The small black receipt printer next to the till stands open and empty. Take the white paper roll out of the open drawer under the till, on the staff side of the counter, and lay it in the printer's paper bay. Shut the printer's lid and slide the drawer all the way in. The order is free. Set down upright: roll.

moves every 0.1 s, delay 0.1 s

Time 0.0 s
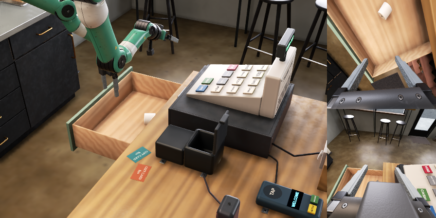C536 R500698663537554575590500456080e450668562 L435752637502600500567499426080e401643617

hold
L501500500
L504501498500497498500
L508503494499493496500
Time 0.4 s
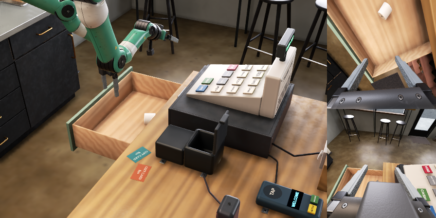C536 R500698663537554575590500456080e450668562 L435752637502600500567498426080e401643617

L514504489498488493500
L521506484496482491500
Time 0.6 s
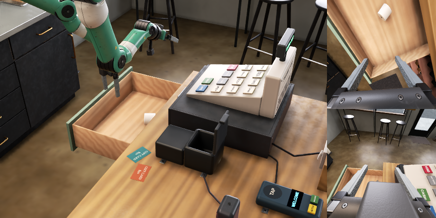C536 R500698663537554575590500456080e450668562 L437752636505600500571496430080e401643616

L528507480494475487500
L534507476492469485500
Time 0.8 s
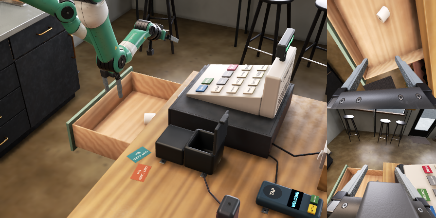C536 R500698663537554575590500456080e450668562 L441753633511599498579490439080e400645614

L540505473489463482500
L544502470486458480500
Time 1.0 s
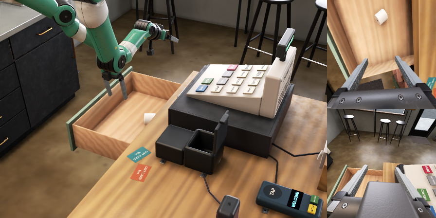C536 R500698663537554575590500456080e450668562 L447754629521598496587480455080e399648612

L546499469481452478500e485522480
L546496468477447477500
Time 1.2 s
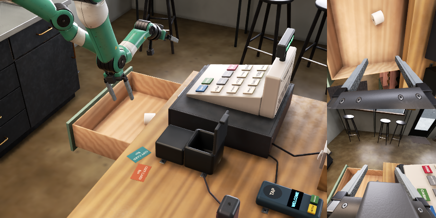C536 R500698663537554575590500456080e450668562 L454755624533594494592467480080e397651609

L544491469471443476500
L541486471466440475500
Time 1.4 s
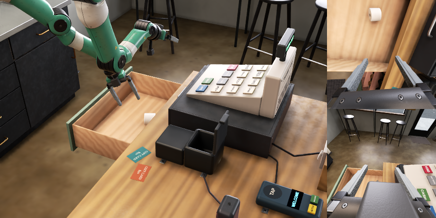C536 R500698663537554575590500456080e450668562 L461754619546588494588455513080e394654605

L536481474460437475500
L529477478454435475500
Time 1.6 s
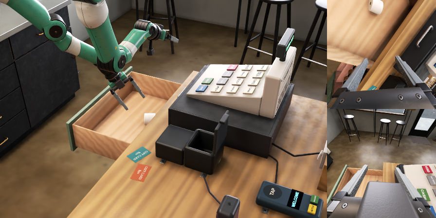C536 R500698663537554575590500456080e450668562 L467751614560580495571450550080e390659601

L520475482449434475500
L510474487443434475500
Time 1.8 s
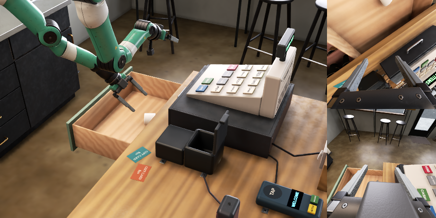C536 R500698663537554575590500456080e450668562 L471747611571570499540460582080e385662597

L499475491439435475500
L488477496435436476500
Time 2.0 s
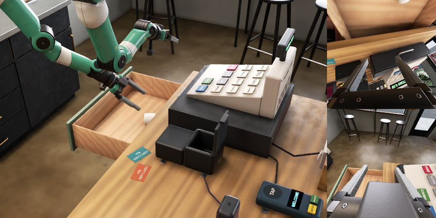C536 R500698663537554575590500456080e450668562 L472744609579560505503487599080e379666593

L478481499432437477500
L469485501430438477500
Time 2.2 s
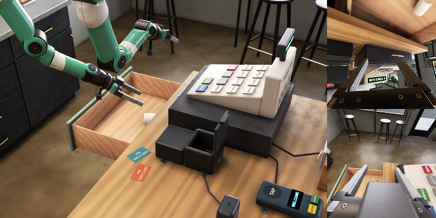C536 R500698663537554575590500456080e450668562 L470740609584553513470524592080e372668590

L461491501429440478500
L454497501429442479500
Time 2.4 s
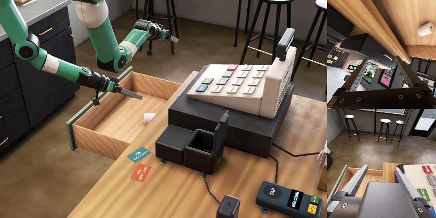C536 R500698663537554575590500456080e450668562 L464739609584550521449560562080e365670588

L449502499430444481500
L446507497432445483500
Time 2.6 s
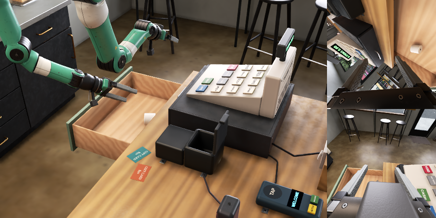C536 R500698663537554575590500456080e450668562 L457739609582551528444581517080e357671586

L444511493435447485500
L444515490439450488500
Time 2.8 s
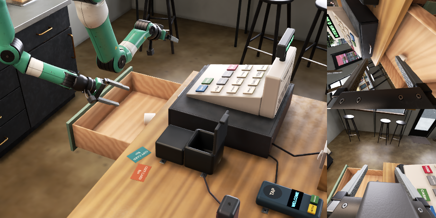C536 R500698663537554575590500456080e450668562 L448740608577555532453583470080e350672585

L445516486443453490500
L447516483447456492500
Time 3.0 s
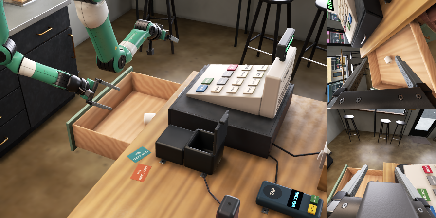C536 R500698663537554575590500456080e450668562 L439743607572561532470570435080e343671585

L449515481452459495500
L453513480457463497500
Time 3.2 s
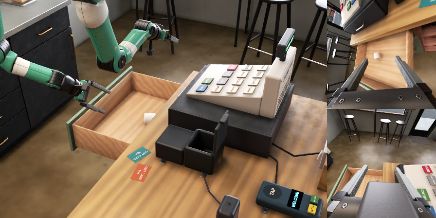C536 R500698663537554575590500456080e450668562 L431745604567568530490549413080e338671585

L458511479462467499500
L463509480468472500500
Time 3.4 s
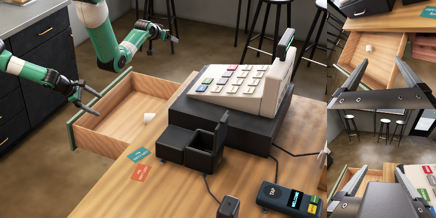C536 R500698663537554575590500456080e450668562 L424747601562574527508529404080e333670586

L469508482474476501500
L475506485479481502500
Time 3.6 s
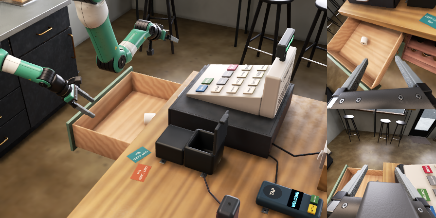C536 R500698663537554575590500456080e450668562 L418748598558578524521513403080e330669587

L481504488485486502500
L488502492490491501500
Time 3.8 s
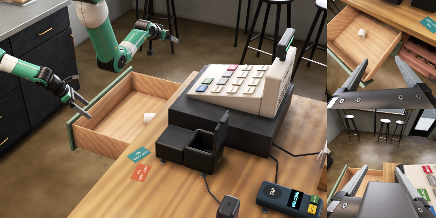C536 R500698663537554575590500456080e450668562 L415749596555581521530504405080e328669587

hold
hold
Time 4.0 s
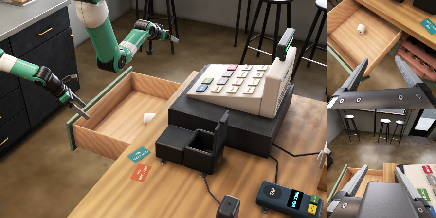C536 R500698663537554575590500456080e450668562 L413749595554582520534500406080e327668588

hold
hold
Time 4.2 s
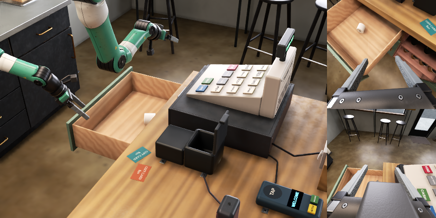C536 R500698663537554575590500456080e450668562 L413749594554582519534500406080e327668588

B501500499
B504501492
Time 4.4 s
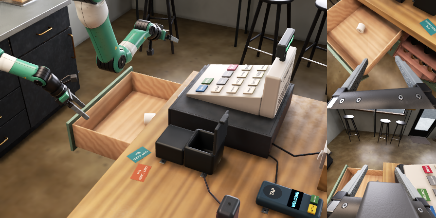C536 R500698663537554575590500456080e450668562 L413749595554582519534500406080e327668588

B509503481
B515506468
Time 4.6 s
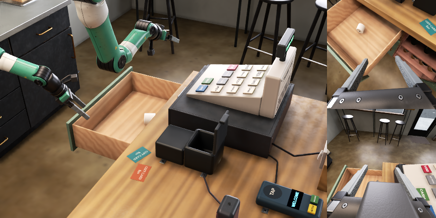C536 R503698662539554574588500453080e450668562 L414749596555582518531500405080e328668591

B522508455
B527509444
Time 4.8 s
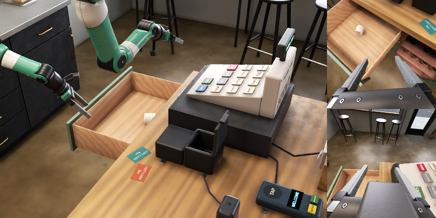C536 R509698659544554572585500448080e450668563 L417749599556582515525500403080e331668600

B531509436
B534510430
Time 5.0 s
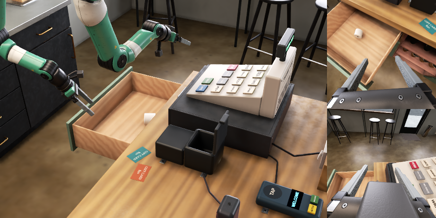C536 R519698655550554567580500440080e451668565 L421749604557582509516500401080e335668613

B537511426
B538511424
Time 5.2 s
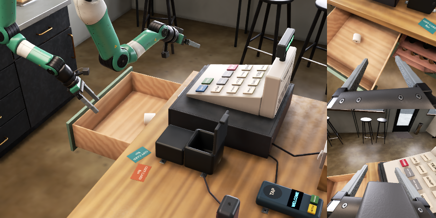C536 R530698649558554561573500431080e453668567 L427749609557582503505500400080e343668627

B537511425
B535510428
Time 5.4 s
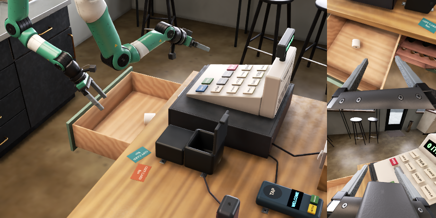C536 R540698641564554554564500423080e454668568 L434749613557582496493500400080e352668641

B532510433
B529509440
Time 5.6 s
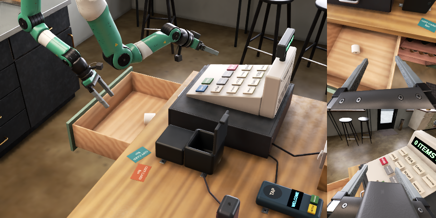C536 R549698633570554547556500417080e455668570 L440749616557582490483500401080e361668653

B524508450
B518506461
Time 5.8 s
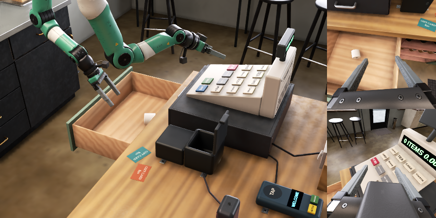C536 R555698626573554542549500413080e456668571 L445749619556582486475500403080e370668661

B512504474
B507502487
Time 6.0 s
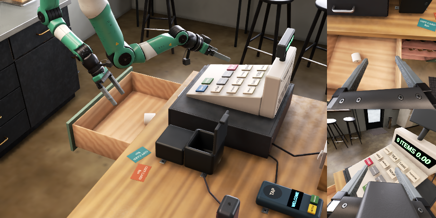C536 R558698622575554538545500411080e457668571 L447749619555582483471500404080e374668665

B503502493
B503505488
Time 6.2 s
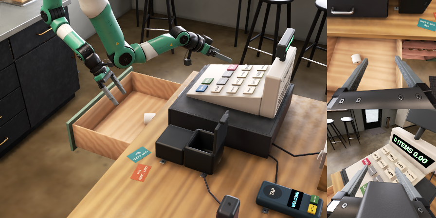C536 R558698621575554537544500410080e457668571 L448749619555582483470500405080e375668666

B507510475
B511516461
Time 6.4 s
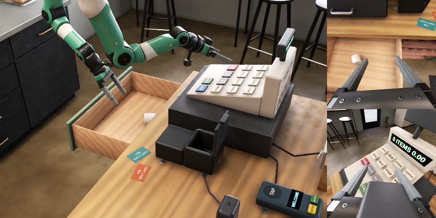C536 R559698619577554535541500409080e456668572 L449749620554582481467500406080e378668670

B515521450
B518524441
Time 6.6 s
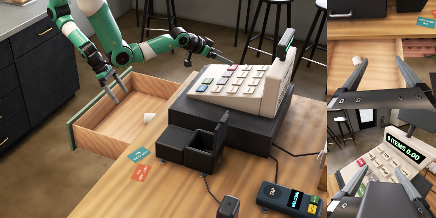C536 R560698613579554529535500406080e455668574 L450749623553582477460500408080e383668677

B520527433
B522529427
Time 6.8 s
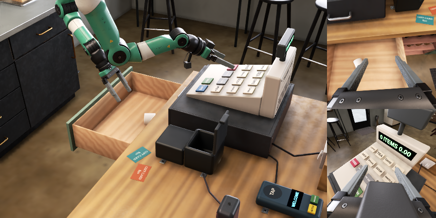C536 R562698606581554521525500403080e452668577 L453749626550582472451500413080e392668687

B523530424
B523530424
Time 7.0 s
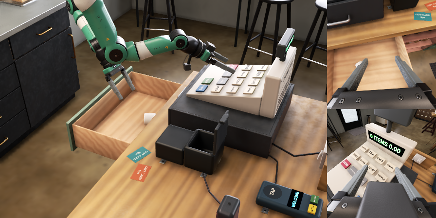C536 R562698597583554512514500401080e450668581 L457749630547582466441500419080e403668697

B522529426
B521528430
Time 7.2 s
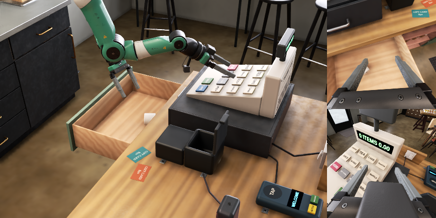C536 R562698588584554502503500400080e449668585 L461749633542582461432500426080e415668706

B519526435
B517522443
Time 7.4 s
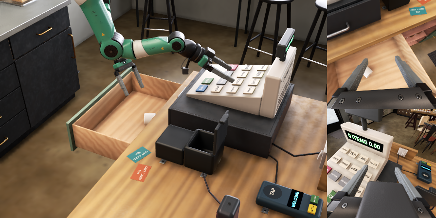C536 R560698581584554494492500400080e448668589 L465749635538582457425500433080e426668713

B513518454
B510514466
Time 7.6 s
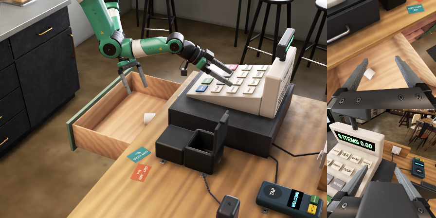C536 R559698575583554488485500401080e447668592 L468749637535582454421500439080e435668717

B506509478
B503504489
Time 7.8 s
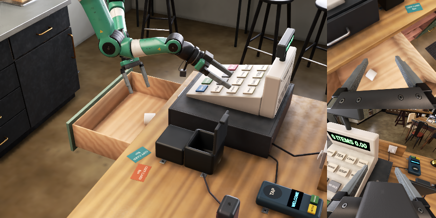C536 R558698572583554484481500402080e447668593 L469749637533582453418500442080e439668718

B500504492
B499508484
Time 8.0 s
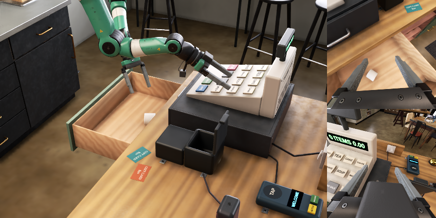C536 R558698571582554483480500402080e447668594 L469749637533582453418500443080e440668719

B499515471
B499522457
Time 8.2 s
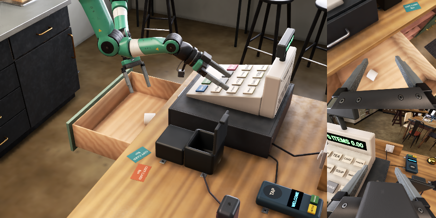C536 R555698569582554480476500403080e445668596 L469749639531582451416500446080e444668721

B499528446
B500533437
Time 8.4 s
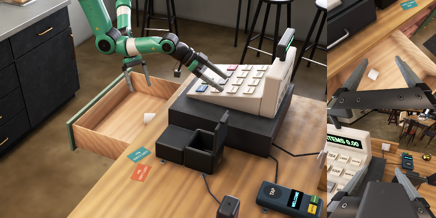C536 R549698566580554474469500405080e442668601 L469749642527582449412500453080e450668726

B500536431
B500538426
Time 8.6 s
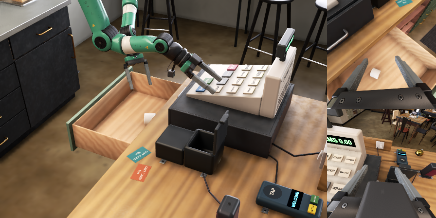C536 R542698562577554466459500409080e439668608 L470749646521582447407500463080e460668732

B500539424
B500539425
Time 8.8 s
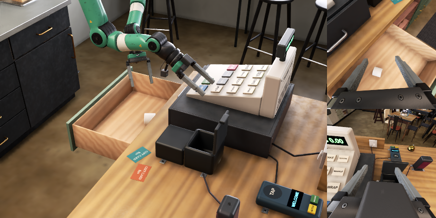C536 R532698558572554457449500414080e436668616 L471749650515582445404500474080e471668736

B500537428
B500534433
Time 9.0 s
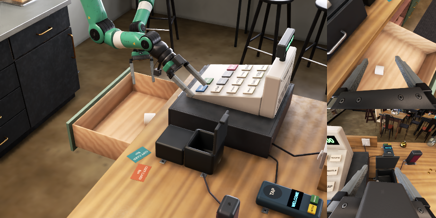C536 R524698556567554449440500420080e434668624 L473749654509582443401500485080e482668740

B500530440
B499525450
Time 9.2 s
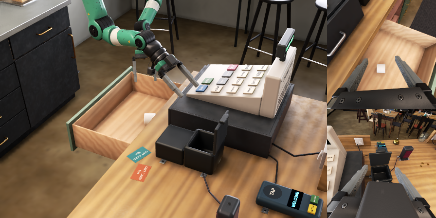C536 R516698555562554443432500426080e433668631 L475749657504582443400500494080e492668742

B499520461
B499514473
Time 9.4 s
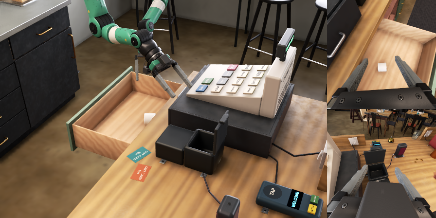C536 R510698555558554439428500431080e432668636 L476749659500582443400500500080e498668742

B500507486
hold
